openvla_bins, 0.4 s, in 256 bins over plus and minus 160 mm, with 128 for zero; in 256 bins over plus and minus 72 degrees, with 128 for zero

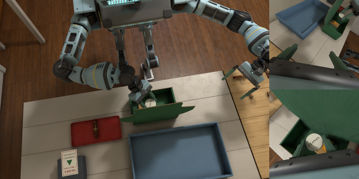R 80 74 1026, 55 66 51, -64 73 -26, 54. L 471 -10 971, -56 65 52, -58 -75 31, 110. Base. Camera 1104, -4 -36 -93

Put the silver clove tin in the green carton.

181 122 129 128 125 121 120 128 128 128 128 128 128 255 128 128 128
